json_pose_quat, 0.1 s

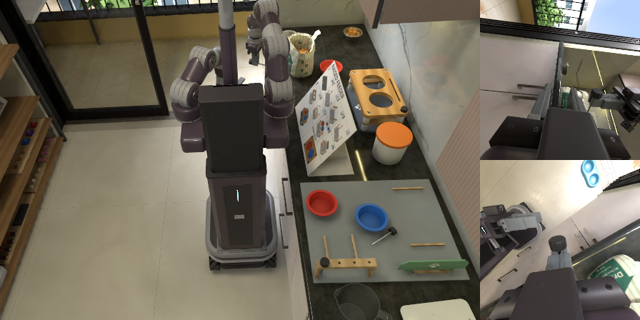R 494 -118 90, -1 0 -100, 91 -42 -1, 5. L 464 -42 -14, 87 -49 0, -4 -6 100, 36. Base. Camera -1129 -33 1260, 64 1 -77, -3 -100 -4
{"right": {"position": [0.494, -0.118, 0.090], "rotation": [0.001, -0.844, -0.536, 0.005], "gripper": 0.005}, "left": {"position": [0.464, -0.042, -0.014], "rotation": [0.597, 0.623, 0.333, 0.379], "gripper": 0.036}, "base": [0.000, 0.000, 0.000]}

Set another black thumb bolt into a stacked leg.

{"right": {"position": [0.500, -0.106, 0.075], "rotation": [-0.001, -0.846, -0.533, -0.003], "gripper": 0.000}, "left": {"rotation": [0.598, 0.623, 0.333, 0.379]}}
